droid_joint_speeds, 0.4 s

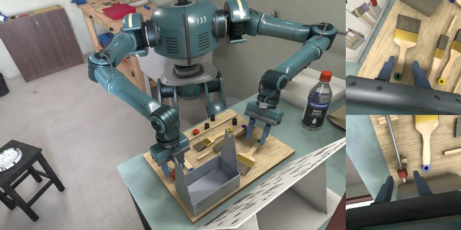R joints 93 16 -109 64 -79 75 -164, 570 -103 835, 0 0 -100, -50 87 0, 45. L joints 77 58 -90 113 -106 58 -169, 471 187 832, 29 -30 -91, -71 -70 0, 40. Torso joints 331. Base. Camera 1069 -49 1433, -79 -5 -61, 4 99 -13

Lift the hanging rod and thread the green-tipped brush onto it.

[-0.06, -0.04, -0.10, -0.04, 0.00, -0.11, -0.01, 0.59, -0.10, -0.02, -0.05, -0.06, -0.11, -0.11, 0.02, 0.63, 0.002, 0.000, 0.000, 0.000]
